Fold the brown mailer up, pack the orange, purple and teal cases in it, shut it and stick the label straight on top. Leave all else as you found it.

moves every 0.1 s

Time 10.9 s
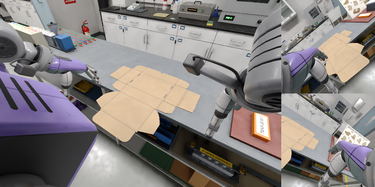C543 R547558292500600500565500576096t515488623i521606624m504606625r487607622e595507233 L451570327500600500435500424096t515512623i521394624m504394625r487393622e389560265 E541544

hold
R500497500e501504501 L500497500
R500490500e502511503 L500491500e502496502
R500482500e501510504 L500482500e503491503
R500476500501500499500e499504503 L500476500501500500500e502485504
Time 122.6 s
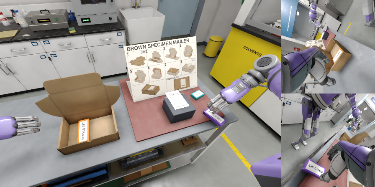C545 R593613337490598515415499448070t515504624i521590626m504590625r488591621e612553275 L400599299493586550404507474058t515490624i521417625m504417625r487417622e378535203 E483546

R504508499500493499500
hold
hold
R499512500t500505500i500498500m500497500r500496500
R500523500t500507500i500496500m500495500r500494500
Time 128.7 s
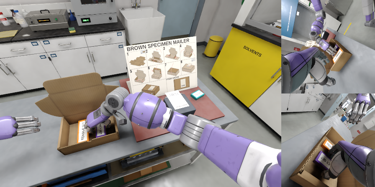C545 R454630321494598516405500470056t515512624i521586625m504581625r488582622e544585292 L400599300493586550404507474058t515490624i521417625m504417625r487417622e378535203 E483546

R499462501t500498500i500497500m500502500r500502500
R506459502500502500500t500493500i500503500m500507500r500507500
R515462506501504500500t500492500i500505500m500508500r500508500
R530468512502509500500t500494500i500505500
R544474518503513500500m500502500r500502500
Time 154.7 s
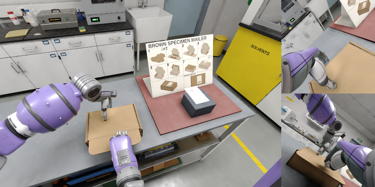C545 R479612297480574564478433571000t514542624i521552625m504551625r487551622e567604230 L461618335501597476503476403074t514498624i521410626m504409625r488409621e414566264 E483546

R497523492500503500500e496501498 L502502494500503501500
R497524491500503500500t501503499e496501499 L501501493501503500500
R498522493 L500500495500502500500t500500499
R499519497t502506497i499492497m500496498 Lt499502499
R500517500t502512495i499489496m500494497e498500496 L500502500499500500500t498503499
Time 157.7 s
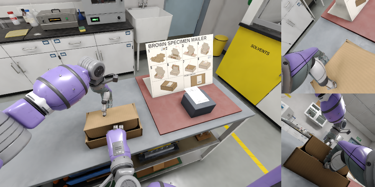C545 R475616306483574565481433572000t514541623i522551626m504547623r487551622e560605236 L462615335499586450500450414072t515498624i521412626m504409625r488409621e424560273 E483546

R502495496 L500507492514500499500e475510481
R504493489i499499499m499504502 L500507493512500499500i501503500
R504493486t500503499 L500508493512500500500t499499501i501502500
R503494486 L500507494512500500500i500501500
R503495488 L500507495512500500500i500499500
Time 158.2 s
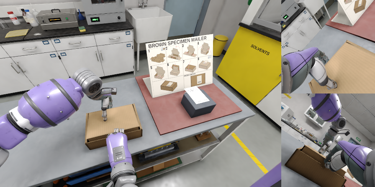C545 R476614300483574565481433572000t514542623i521552625m503550625r487551622e562605232 L462617334500596470500470404072t516498625i522414626m504409625r488409621e415564265 E483546

R502497492 L499507495512501500500
R501498496 L499506496510501500500t498498500i500498499
Rm501500500 L500504497507500500500t498501499
Rm501499500 Lt499498500i499500500m500501500
Lt499500499i500498500m499500500
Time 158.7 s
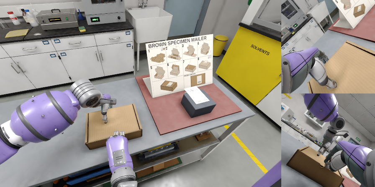C545 R477613298483574565481433572000t514542623i521552625m504550625r487551622e563605230 L462619333500599484500484401072t515497624i521411625m504409625r488409621e411567260 E483546

Ri500498500
Li500498500
R501499501
R516495510496508500500t500494502i500505501m499508502r499508502 L499494500t500500501m501500500
R537489524491518500500t500471505i502527504m499529505r499530505e494501498 L498481502
R549485531488524499500t500452501i501543501m500549501r500544503e493502512 L498473503
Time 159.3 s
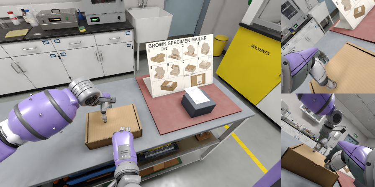C545 R485611302491578562490438578009t514535625i522559628m504559628r486560624e562605229 L462615333500599485500485401073t515497624i521409625m504409625r488409621e410566260 E483546

R551486533488526499500t501452497i499543498m500546498r500543498e494503528 L498476502501501500500t500499500i500501500m500501500r500501500
R552488533488526501500i498531495m501529496r501527496e494502530 L496482500503505499500t500496500i500505500m500505500r500505500
R556489535488526503500m500513497r501514496e492502524 L494487497506511497500
R557490536489526505500t500496499r501507498e489501519 L491491494508516496500t500496500i500505500m500505500r500505500
R557491535489526506500e487500522 L489494491508517496500t500496500i500505500m500505500r500505500
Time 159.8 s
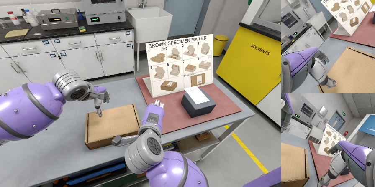C545 R514605320512590541531457585096t515487623i521604625m504606625r487605622e558606242 L459606333501600492485493401065t515494625i521414625m504414625r488414621e404562256 E483546

R558492536489526506500e486499529 L489496491509517496500i500505500m500505500r500505500
R557493536489525505500e487497535 L490499491509517496500t500496500i500505500m500505500r500505500
R560493537489526505500e489493541 L489499491508517496500t500496500i500505500m500505500r500505500
R561494538489526506500e492489545 L488499491508517496500t500496500i500505500m500505500r500505500
R559496536491526507500e495486544 L489499491509517496500t500496500i500505500m500505500r500505500
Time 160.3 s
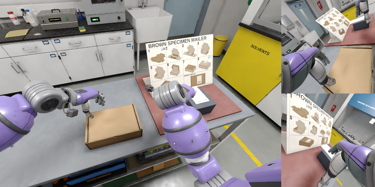C545 R546602338514598515572480567096t515487623i521604625m504606625r488607622e552603261 L453605328508599507455510411051t515488625i521422625m504422625r488422621e393560244 E483546

R556498534493526508500e499484542 L490499491509517496500t500496500i500505500m500505500r500505500
R557500534494526510500e502480543 L489499491508517497500t500496500i500505500m500505500r500505500
R559501535495526510500e506476543 L489500491508517497500t500495500i500505500m500505500r500505500
R542501525497518507500 L492500494506512497500t500495500i500505500m500505500r500505500
R520500511499508503500 L497500498503506498500t500495500i500505500m500505500r500505500
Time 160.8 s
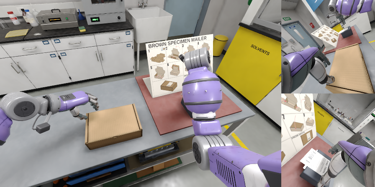C545 R573602354500600500595500531096t515487623i521604625m504606625r488607622e553593282 L448604324518597518433525430038t515482625i521429625m504430625r488429621e388558235 E483546

R504500502500502500500 Lt500495500i500505500m500505500r500505500
Lt500495500i500505500m500505500r500505500
L500500500t500494500i500505500m500505500r500505500
Lt500494500i500505500m500505500r500505500
Ri500503499 Lt500494500i500505500m500505500r500505500
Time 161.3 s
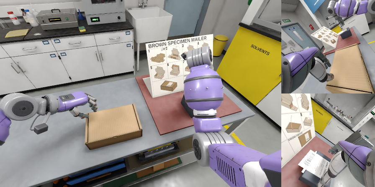C545 R574602355500600500596500530096t515487623i521604625m504606625r488607622e553592283 L448604324519597518432526431022t515474625i521437625m504437625r488437621e388558235 E483546

Rt500495498i500509496m500504498r500501499 Lt500494500i500505500m500505500r500505500
Rt500487493i500516491m500512493r500508496 Lt500494500i500505500m500505500r500505500
Rt500480487i500520486m500519487r500514491 Lt500494500i500506500m500505500r500505500
Rt500481486i500520485m500519486r500516489 Lt500494500i500506500m500505500r500505500
Rt499489490r500516488 Lt499494500i500506500m500505500r500505500
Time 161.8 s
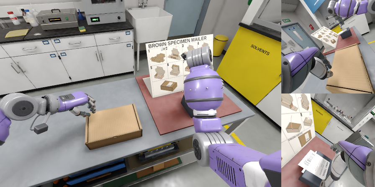C545 R574602355500600500596500530096t515469612i521624613m504624614r487619614e554592283 L448604324519597518432526431006t516465625i521445626m504445625r488444622e388558235 E483546

Rt500495494m500507494 Lt499494500i500505500m500505500r500505500
Ri500502498r500507494 Lt500494500
Lt500496499i500503499m500501500
R500507500 Lt501492497i500505498m500502499
R500520500
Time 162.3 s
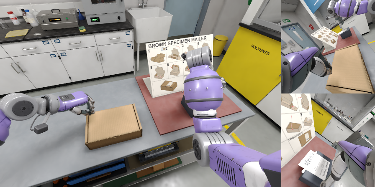C545 R574603355500600500596500530096t515464606i521630607m504631608r487631604e553592282 L448604324519597518432526431000t515459625i521449626m504449625r488449622e388558235 E483546

R500530500 Lt501495499i500503499
R500531500 Lt501496499
R500528500
R500523499
R500516500
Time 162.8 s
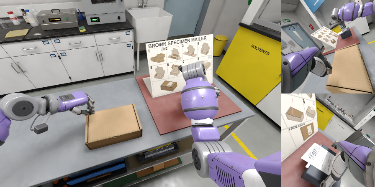C545 R574617355500600500596500530096t515464606i521630607m504631608r487631604e552596277 L448604324519597518432526431000t515459624i522449626m504450625r488449622e388558235 E483546

R500508500
hold
hold
Rt500504505i500493505m500495505r500495505
Rt500510509i500488509m500489509r500489509
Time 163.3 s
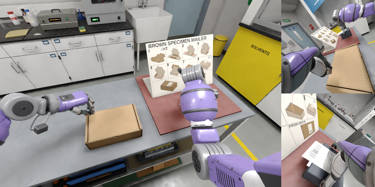C545 R574619355500600500596500530096t515466609i521627610m504629610r487629607e552596276 L448604324519597518432526431000t515459624i522449626m504450625r488449622e388558235 E483546

Rt500511509i500487510m500488510r500487510
Rt500510507i500488509m500487509r500487509
Rt500502503i500493505m500487508r500488508
Rt500494494i500501498m500487507r500488507
Rt500499498i500494502m500500499r500499500
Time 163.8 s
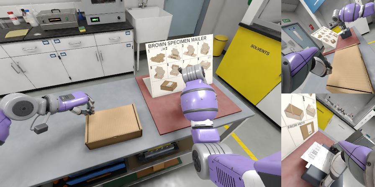C545 R575619355500600500596500530096t515470613i521617617m504613623r487613619e552596276 L448604324518597518432526431000t515459624i522449626m504450625r488449622e388558235 E483546

Rt500502499i500494502m500501497r500497501
Rt500508505i500491505m500499499r500497501
Rm500497501r500498501
Ri499491504m500495501r500496501
Rt500508502i499488505m500494502
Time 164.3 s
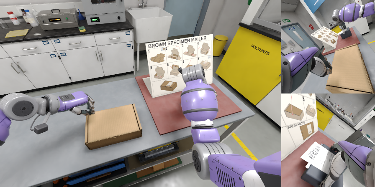C545 R575619355500600501596499529096t515478617i521615619m504613621r487613618e552596276 L448604324518597518432526431000t515459624i522449626m504450625r488449622e388558235 E483546

Rt500509503i500487505m500494502
Rt500509503i500487505m500494502r500498501
Rt500508503i500486505m500493502
Rt500508503r500497501
R496502499499496501500t500509503i499485506m500492502r500496501
R496503499499486501500t500510503i499484506
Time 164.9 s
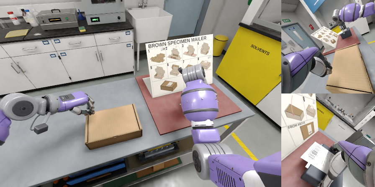C545 R575618355500600501595499531096t516481619i521615619m503612622r487613618e553597276 L448604324519597518432526431000t515459624i522449626m504450625r488449622e388558235 E483546

R495503498499478500500
R495503498499474501500t492512503i503480507m502492502r501498501
R494503500499472501500t486513503i506479507
R493503500500470501500t480514503i510477508m504493501e523504483
R492503500499468501500t475515503i512476508r500499501
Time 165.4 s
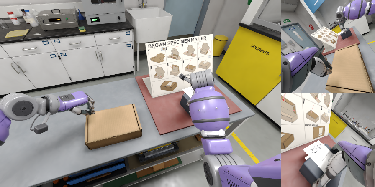C545 R574618354501600501576499565096t527482619i514616618m502611622r488609619e561599268 L448604324519597518432526431000t515459624i522449626m504450625r488449622e388558235 E483546

R495503498499468501500t474517503i511476508m504493501
R496503498499468501500t472519503i510476508r500498501
R497503498499468500500t473521503i510476508m502492501r500497501
R498503498499468500500t474523503i509475508
R498503497499468501500
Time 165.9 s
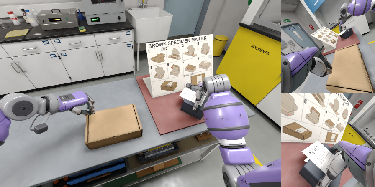C545 R573618354501600501538499592096t519479619i518615619m504610622r488608620e572599262 L448604324519597518432526431000t515459624i522449626m504450625r488449622e388558235 E483546

R499503497499468501500t477526504i509474508r500497501
R499503497499467500500
R499503497499467500500t479529504i509473508m501491502
R499504497499467500500
R499504497499468500500t481532504i509473507r500496501
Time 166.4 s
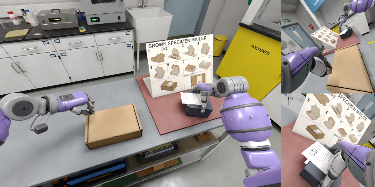C545 R573618353500600501492498600096t515478618i519614620m505610623r488608621e584594259 L448604324519597518432526431000t515459624i522449626m504450625r488449622e388558235 E483546

R499504496498468500500t481533504i509472507m500491501
R499504496498467499500t482534504i509471507m500490501
R499504496499467499500
R499503496499467500500
R500503497499467499500
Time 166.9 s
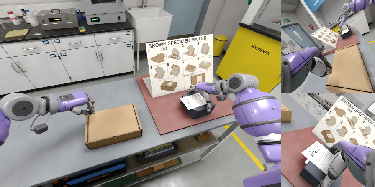C545 R573618352499600501448499585096t515479619i520614620m505610623r488608620e593587261 L448604324519597518432526431000t515459624i522449626m504450625r488449622e388558235 E483546

R501503497499467499500
R501503497499467499500m498490501r499495502
R501503497499468499500
R502503497499467499500
R502503497499467499500t483533504i509470507r499493502
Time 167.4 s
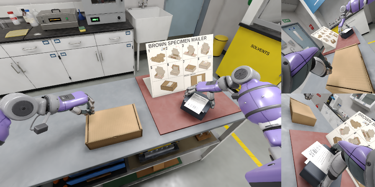C545 R574618352499600501414499552096t515480619i520614620m505610623r488609621e597580270 L448604324519597518432526431000t515459624i522449626m504450625r488449622e388558235 E483546

R502503497500468499500
R501503496500471499500t492522505i505481506m499494501r499496501
R501503497499481499500t498503501i501497501m500499500r500499500
Rt499499500i500501500m500501500r500501499
R500503497500493499500t496498499i502501500m501502499r501503499
